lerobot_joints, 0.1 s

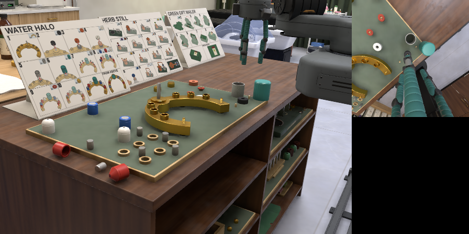R joints -4 48 18 126 -11 41 -55, 420 -192 174, 0 0 -100, 0 -100 0, 62. Torso joints 799. Base. Camera -78 1008 426, 51 -78 -35, -83 -56 4
{"j1.pos": -3.7, "j2.pos": 48.3, "j3.pos": 18.1, "j4.pos": 126.5, "j5.pos": -10.8, "j6.pos": 41.1, "j7.pos": -55.2, "grip.pos": 48, "t1.pos": 799.3, "forward.pos": 0.0, "left.pos": 0.0, "turn_left.pos": 0.0}

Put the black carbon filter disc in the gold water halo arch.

{"j1.pos": -3.6, "j2.pos": 48.2, "j3.pos": 17.4, "j4.pos": 126.3, "j5.pos": -11.1, "j6.pos": 42.1, "j7.pos": -55.5, "grip.pos": 48, "t1.pos": 776.1, "forward.pos": 0.0, "left.pos": 0.0, "turn_left.pos": 0.0}
